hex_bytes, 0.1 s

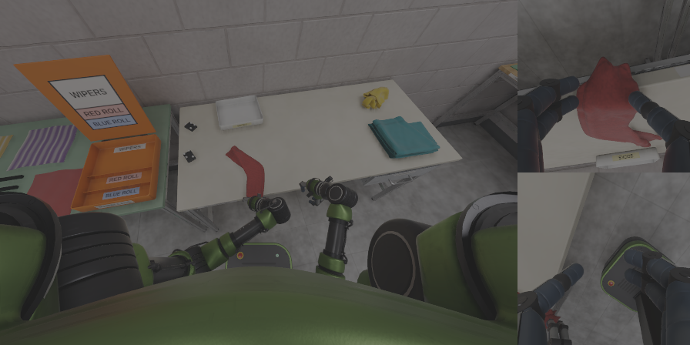R 230 764 286, -2 99 14, 65 12 -75, 43, tips 0 -30 145, 12 29 147, -12 29 147. L -13 820 281, -8 89 44, -99 -13 9, 53, tips 0 36 145, 12 -34 146, -12 -34 147. Base. Head 0 62. Camera 1645, 0 88 47, 100 0 0

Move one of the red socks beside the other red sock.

7FF8047FE800800800AAB8008008008008008008008008008137FF7DA7CE7B38728E3800800800800800800800800800800800800800800
